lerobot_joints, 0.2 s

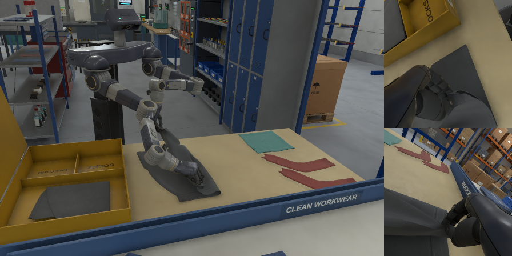R joints -7 67 91 43 -13 -71 -93, 697 -224 66, 24 28 -93, 77 52 36, 0, tips 10 50 120, 20 57 125, 3 60 126, -13 52 122, -27 54 109. L joints 7 75 -84 105 69 -90 -18, 343 -32 162, 34 40 -85, 25 83 49, 0, tips 16 -45 121, 19 -60 125, 4 -58 124, -12 -55 122, -28 -57 109. Torso joints 601. Base. Camera 1236 -1138 809, -48 77 -41, 84 54 4
{"right_j1.pos": -6.6, "right_j2.pos": 66.9, "right_j3.pos": 91.1, "right_j4.pos": 42.7, "right_j5.pos": -12.8, "right_j6.pos": -70.9, "right_j7.pos": -93.2, "right_grip.pos": 0, "right_thumb_x.pos": 10.3, "right_thumb_y.pos": 49.6, "right_thumb_z.pos": 120.0, "right_index_x.pos": 20.0, "right_index_y.pos": 56.8, "right_index_z.pos": 125.2, "right_middle_x.pos": 3.1, "right_middle_y.pos": 60.4, "right_middle_z.pos": 125.9, "right_ring_x.pos": -12.6, "right_ring_y.pos": 52.0, "right_ring_z.pos": 121.6, "right_little_x.pos": -27.1, "right_little_y.pos": 53.5, "right_little_z.pos": 109.1, "left_j1.pos": 7.0, "left_j2.pos": 75.4, "left_j3.pos": -83.8, "left_j4.pos": 105.4, "left_j5.pos": 69.4, "left_j6.pos": -89.9, "left_j7.pos": -17.6, "left_grip.pos": 0, "left_thumb_x.pos": 15.8, "left_thumb_y.pos": -44.7, "left_thumb_z.pos": 121.4, "left_index_x.pos": 19.2, "left_index_y.pos": -60.5, "left_index_z.pos": 124.8, "left_middle_x.pos": 4.3, "left_middle_y.pos": -57.7, "left_middle_z.pos": 124.2, "left_ring_x.pos": -12.4, "left_ring_y.pos": -54.7, "left_ring_z.pos": 122.0, "left_little_x.pos": -28.0, "left_little_y.pos": -56.8, "left_little_z.pos": 109.4, "t1.pos": 600.7, "forward.pos": 0.0, "left.pos": 0.0, "turn_left.pos": 0.0}

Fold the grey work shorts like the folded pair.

{"right_j1.pos": -5.4, "right_j2.pos": 65.9, "right_j3.pos": 92.7, "right_j4.pos": 42.3, "right_j5.pos": -9.9, "right_j6.pos": -71.9, "right_j7.pos": -95.5, "right_grip.pos": 0, "right_thumb_x.pos": 20.3, "right_thumb_y.pos": 75.2, "right_thumb_z.pos": 104.3, "right_index_x.pos": 19.9, "right_index_y.pos": 36.2, "right_index_z.pos": 115.9, "right_middle_x.pos": 4.4, "right_middle_y.pos": 47.2, "right_middle_z.pos": 119.7, "right_ring_x.pos": -12.5, "right_ring_y.pos": 51.7, "right_ring_z.pos": 121.4, "right_little_x.pos": -27.0, "right_little_y.pos": 53.5, "right_little_z.pos": 109.1, "left_j1.pos": 1.4, "left_j2.pos": 74.5, "left_j3.pos": -87.8, "left_j4.pos": 104.5, "left_j5.pos": 63.8, "left_j6.pos": -90.5, "left_j7.pos": -11.1, "left_grip.pos": 0, "left_thumb_x.pos": 20.4, "left_thumb_y.pos": -73.6, "left_thumb_z.pos": 104.3, "left_index_x.pos": 20.0, "left_index_y.pos": -39.9, "left_index_z.pos": 116.4, "left_middle_x.pos": 4.0, "left_middle_y.pos": -49.2, "left_middle_z.pos": 120.2, "left_ring_x.pos": -12.3, "left_ring_y.pos": -54.9, "left_ring_z.pos": 121.8, "left_little_x.pos": -27.9, "left_little_y.pos": -56.7, "left_little_z.pos": 109.5, "t1.pos": 600.7, "forward.pos": 0.0, "left.pos": 0.0, "turn_left.pos": 0.0}
